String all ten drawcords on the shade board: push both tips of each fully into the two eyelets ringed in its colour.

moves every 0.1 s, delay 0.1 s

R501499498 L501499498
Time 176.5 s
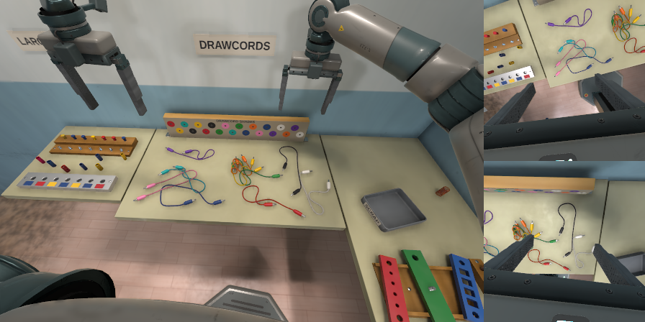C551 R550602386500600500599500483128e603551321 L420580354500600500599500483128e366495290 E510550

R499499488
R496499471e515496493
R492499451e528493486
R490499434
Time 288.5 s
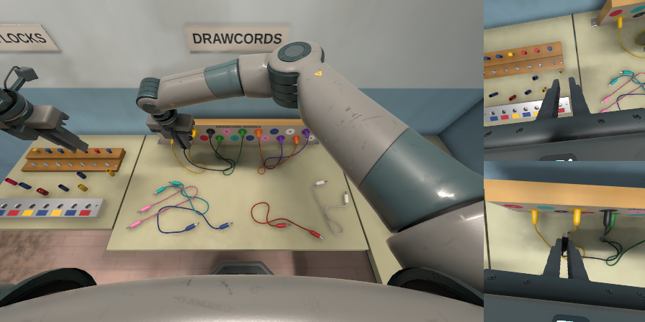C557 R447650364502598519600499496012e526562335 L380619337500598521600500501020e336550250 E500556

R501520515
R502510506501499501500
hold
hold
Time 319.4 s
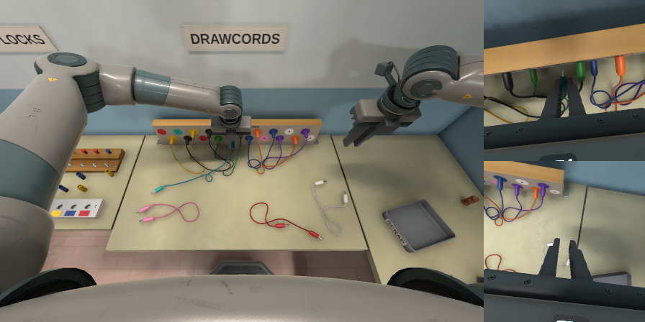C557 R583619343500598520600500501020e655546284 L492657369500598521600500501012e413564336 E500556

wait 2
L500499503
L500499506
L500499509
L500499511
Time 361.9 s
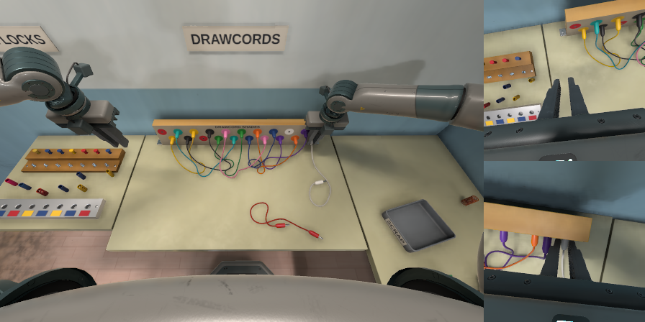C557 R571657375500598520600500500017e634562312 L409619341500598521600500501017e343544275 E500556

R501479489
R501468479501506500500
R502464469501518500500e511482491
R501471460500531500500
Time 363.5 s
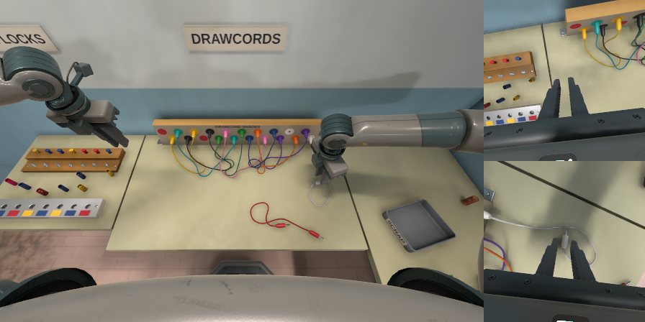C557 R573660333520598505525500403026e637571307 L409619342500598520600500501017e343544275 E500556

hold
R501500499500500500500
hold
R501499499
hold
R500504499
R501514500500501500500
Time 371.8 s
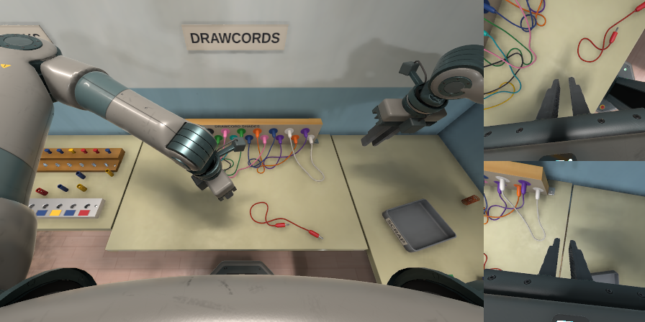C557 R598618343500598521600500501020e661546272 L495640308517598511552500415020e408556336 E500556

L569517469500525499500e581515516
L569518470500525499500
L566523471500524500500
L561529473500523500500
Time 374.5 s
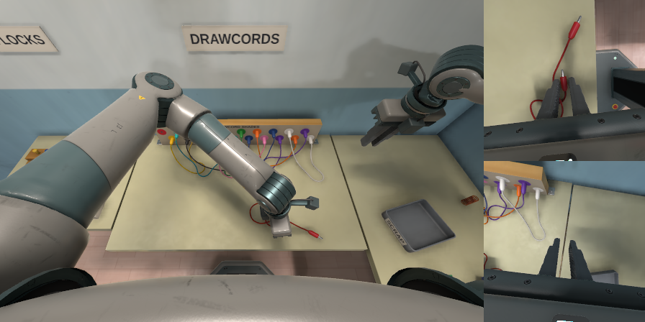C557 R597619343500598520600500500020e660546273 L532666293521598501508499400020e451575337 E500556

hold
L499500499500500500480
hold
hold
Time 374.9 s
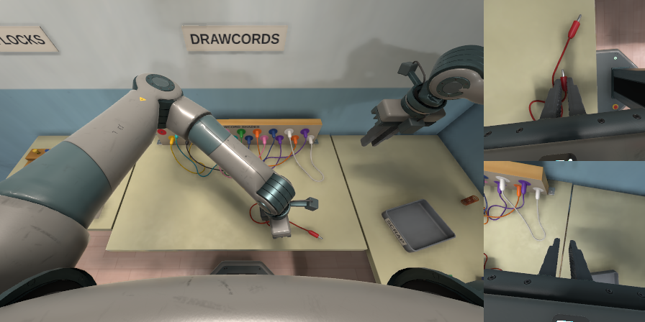C557 R597619343500598520600500500020e660546273 L532666293521598501508499400012e451576337 E500556

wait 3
L497485501501498500500
L493469503501495500500
L481455511500489500500
L466452518500483500500
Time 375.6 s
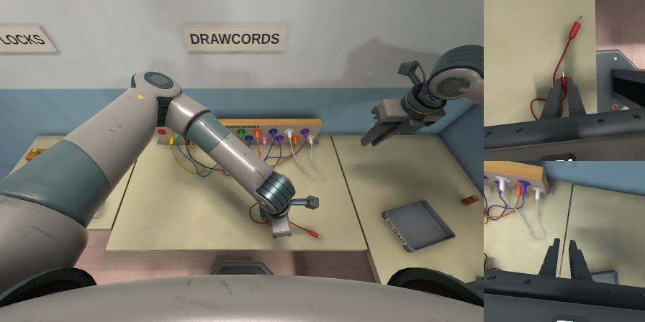C557 R597619343500598520600500500020e660546273 L531661294521598502511500401012e449571339 E500556

L451462528500478500500
L441474533500476500500
L436485537500476500500
L434490538500476500500
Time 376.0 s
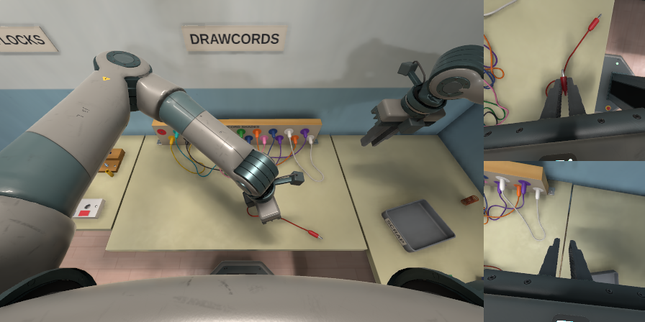C557 R597619343500598520600500501020e660546273 L516649303520598507534500406012e428563339 E500556

L434493538500476501500
L434494538500476501500
L433493538500476501500
L433493539500476501500
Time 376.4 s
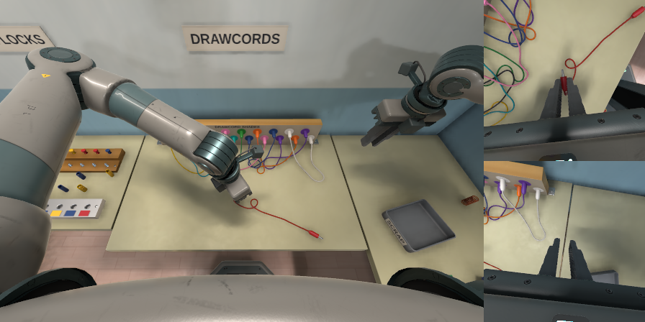C557 R597619343500598520600500500020e660546273 L492646317517598512561499421012e402560333 E500556

L433493538500475500500e433485468
L433494539501475500500
L434493538501475500500
L434493538500476501500
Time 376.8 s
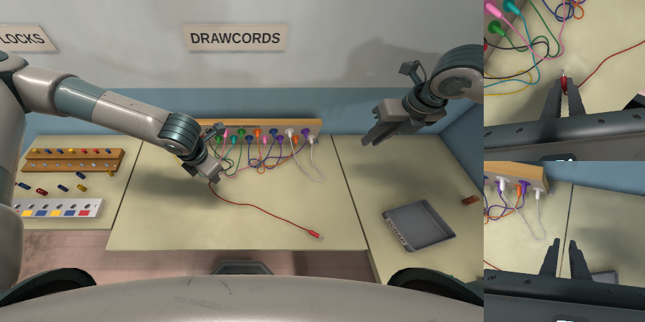C557 R597618343500598520600500501020e661545273 L473644329513598516579499438012e380554322 E500556

L433493538500476501500
L433494538500476501500
L433493539501476500500e462490465
L434493539501476500500
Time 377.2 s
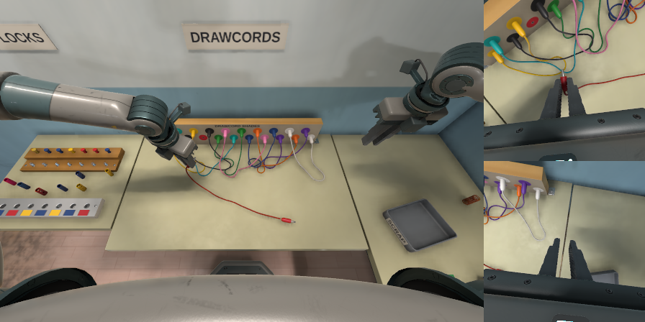C557 R597618343500598520600500500020e661545273 L451642341508598518592499462012e365552309 E500556

L434493540501476500500
L437497540500476501500
L446503543500479501500
L458510545500483501500
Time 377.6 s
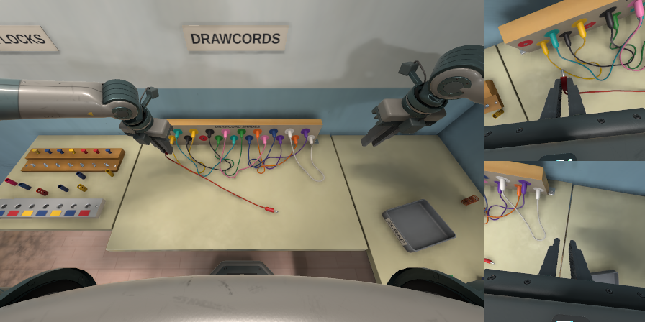C557 R597619343500598520600500500020e661546273 L430641355503598520599499488012e357551300 E500556

L474515541
L487516533501495501500
L496511520
R500499498
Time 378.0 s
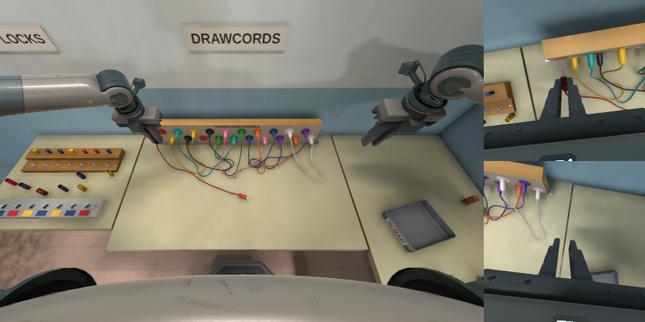C557 R597619343500598520600500500020e661546273 L421646368500598520600500500012e359553303 E500556

L500501502501500500500
hold
hold
hold
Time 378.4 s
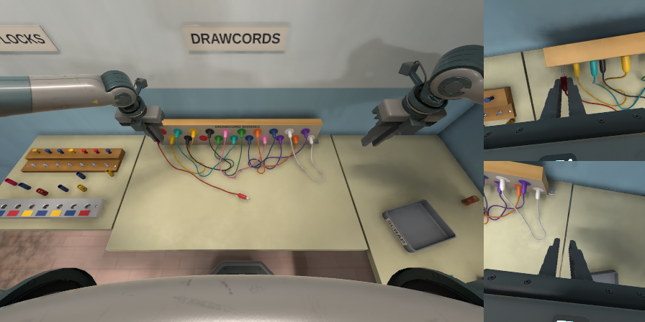C557 R597619343500598520600500500020e661546273 L421647369500598521600500501012e360554303 E500556

hold
hold
L501499499
hold
L501499499
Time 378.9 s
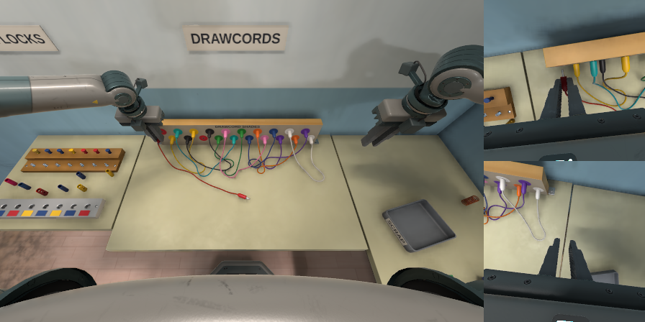C557 R597619343500598520600500500020e661546273 L422647369500598520600500500012e360554303 E500556

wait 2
L500499502
L500499505
L500499508
L500499510
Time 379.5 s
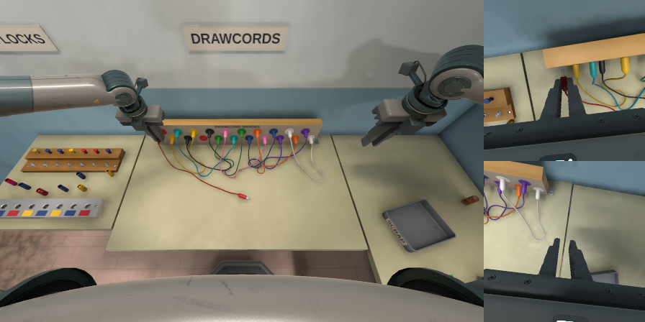C557 R597619343500598520600500500020e661546273 L422647371500598520600500500012e360554304 E500556

L500499514e509497510
L500499516
L500499519
L500499520501500500500
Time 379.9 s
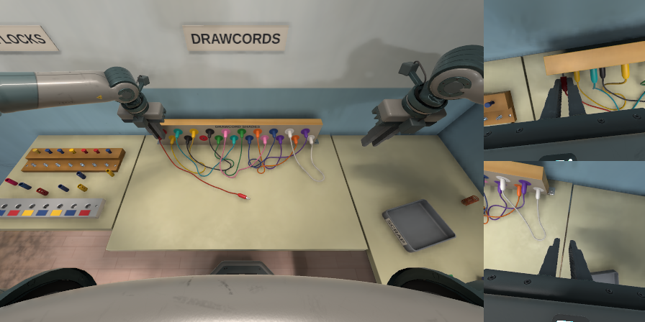C557 R597619343500598521600500500020e661546273 L422647374500598519600500500012e363553307 E500556

L500499519
hold
hold
hold
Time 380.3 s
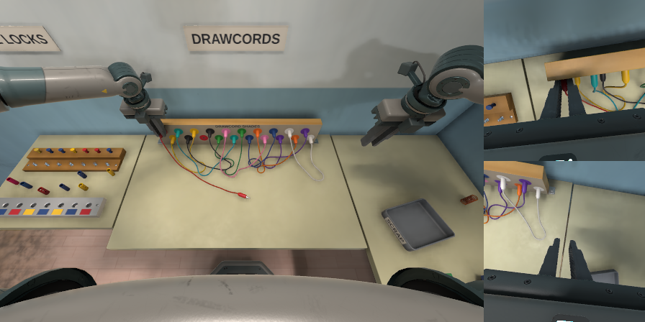C556 R597619344500598521600500501020e660546275 L422647377500599516600500501012e364553310 E500556

hold
L499499507
L500499501
L500499498
L500499496
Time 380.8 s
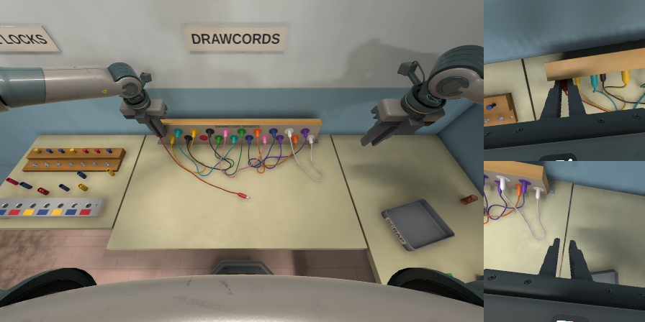C557 R597619344500598520600500500020e661546274 L422647376499598518600501501012e363553308 E500556

hold
hold
hold
hold
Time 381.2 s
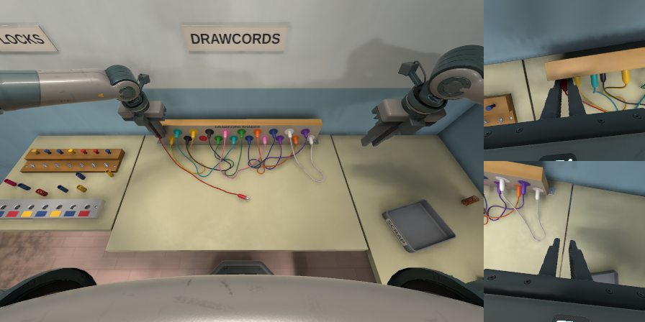C557 R597619343500598520600500500020e661546272 L422647375500598520600500501012e362553306 E500556

hold
L500498496500500500510
L500498496500500500508
hold
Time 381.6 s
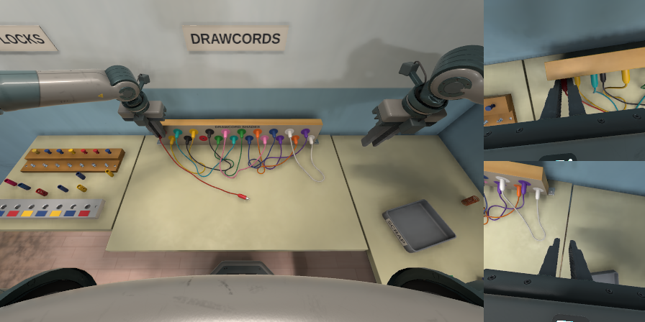C557 R597619343500598520600500500020e661546272 L422647374500598520600500501022e362553306 E500556

hold
R497500499500501500506 L500498498
R485504496500507500500 L500488488
R470509492500515500500 L498475475
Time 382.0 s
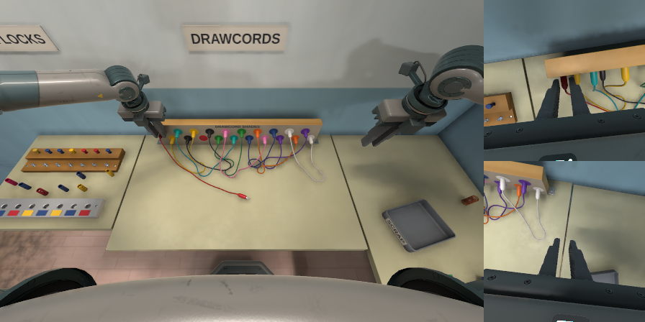C557 R597619343500598520600500500026e660546274 L422646374500598520600500501020e362553306 E500556

R452514488501525500500 L488466458
R439518485501533500500 L475465446
R432520483500538500500 L460464443
R429521483500540500500e445506581 L451461447
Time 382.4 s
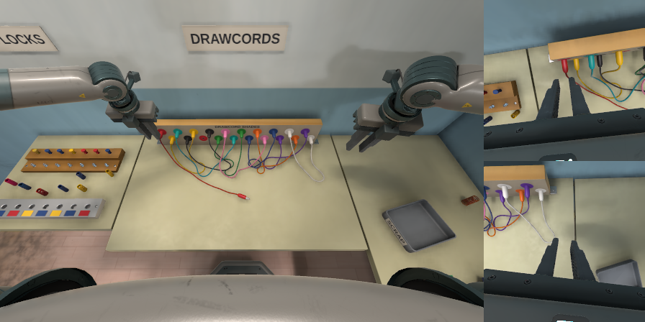C557 R582624339506598520596500472026e651547292 L417636361499598521600500501020e351548293 E500556

R429521483500540500500 L447460454500500500500
R430522482500540500500 L450461459
R430522482500541501500 L459468467
R431522482500541501500 L469475475
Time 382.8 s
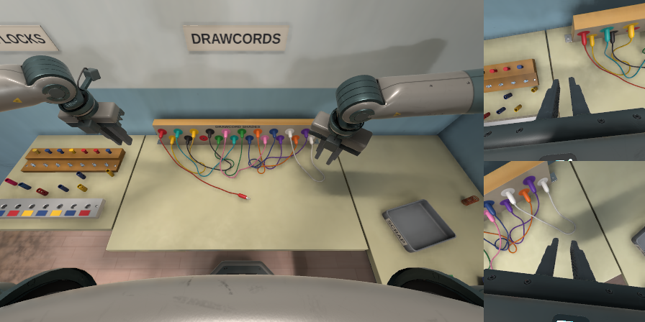C557 R559631334515598515574499433026e629551317 L402624346500598521600500501020e341546270 E500556

R431522482501541501500e421526551 L482485485
R431522482501540500500 Le497497491
R431522482501540501500
R431521482500540501500
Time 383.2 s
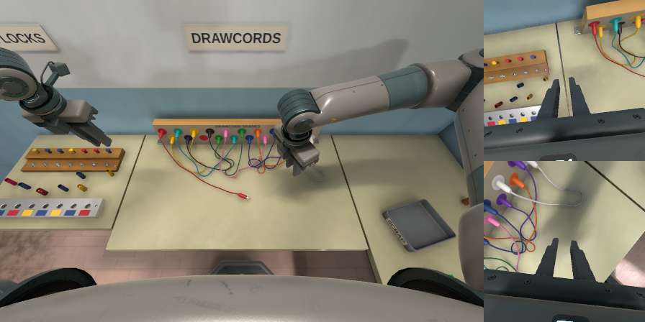C557 R536638328520598507536499407026e602559333 L395619342500598521600500501020e339546264 E500556

R432523482500541501500 L501499498
R433525482500540501500
R438531484501538501500
R446536486501535501500
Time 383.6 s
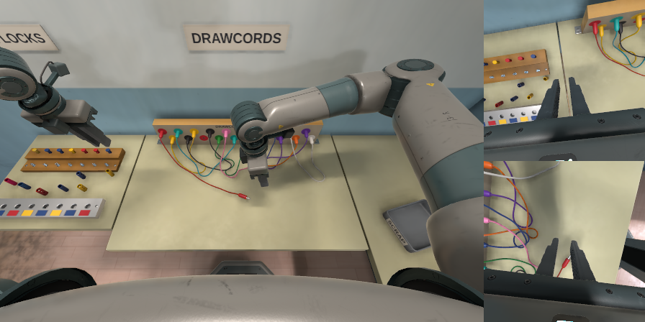C557 R514646323522598497491499400026e580571338 L395619341500598521600500501020e339546264 E500556

R462537490501526501500
R478534493501515501500
R491523496501506501500
hold
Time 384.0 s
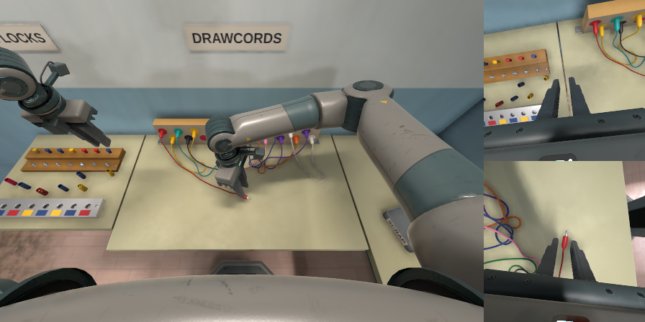C557 R501659319520598492463500407026e571581336 L396619341500598521600500501020e339545264 E500556

hold
hold
R501500499
hold
hold
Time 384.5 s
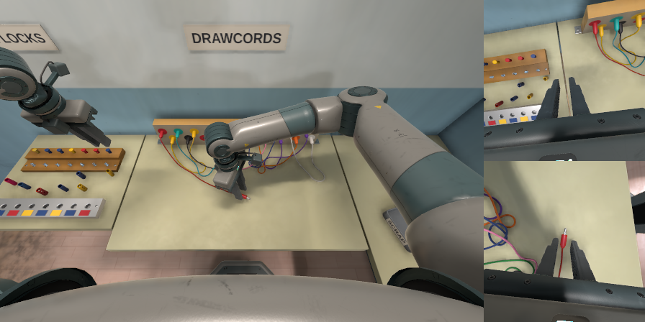C557 R501660319519598492463500407026e571582336 L395619341500598521600500501020e339546264 E500556

hold
R502500500 L502498499
R503500500
hold
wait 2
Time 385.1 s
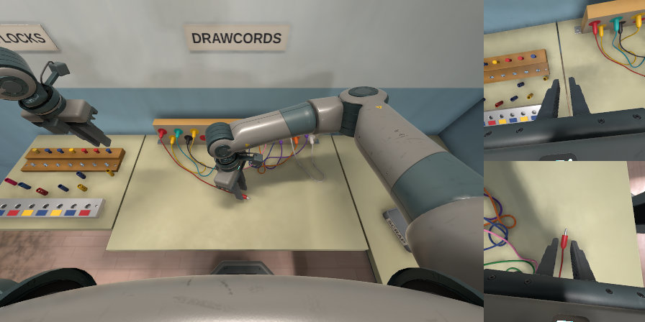C557 R501660319519598492463500407026e571582336 L396619341500598521600500501020e339545264 E500556

R502509499500501500500
R502518499500502500500
R502519499
R502513499
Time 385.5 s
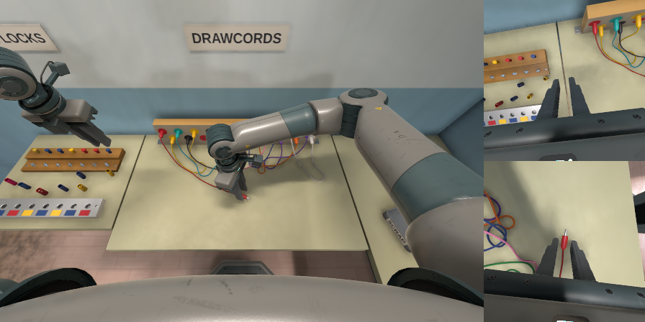C557 R501664319519598492462500407026e572585335 L396619342500598521600500501020e339545265 E500556

hold
R501502499500500500474
hold
hold
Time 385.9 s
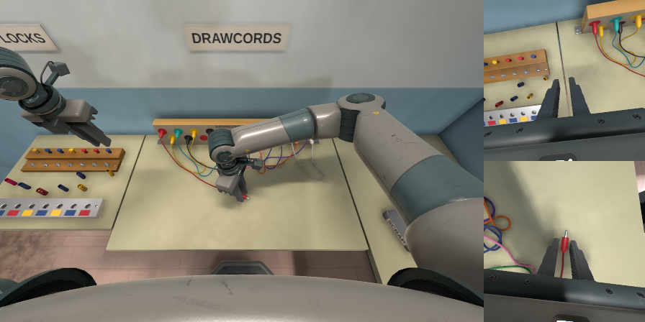C557 R502666319520598492462500408013e572586335 L396619341500598521600500501020e339545265 E500556

hold
R500497499
R499484501500495500500
R496468504500488500500
R489456511500475500500
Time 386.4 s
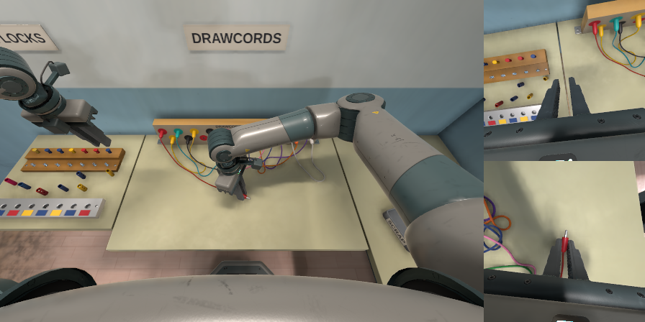C557 R501664320520598492464500407012e571583336 L396619341500598521600500501020e339545264 E500556

R482454519500463500500
R473462527500455500500
R467471534500452500500
R463480538500451500500
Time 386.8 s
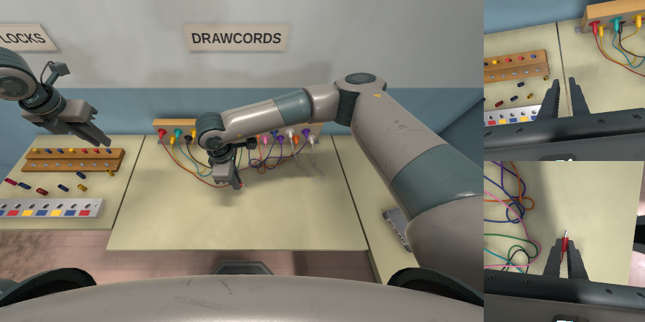C557 R495650326521598500504500400012e562571340 L396619341500598521600500501020e339545265 E500556

R461486540500451500500
R460489541501451501500
R459490541501451501500
R459490541501451501500
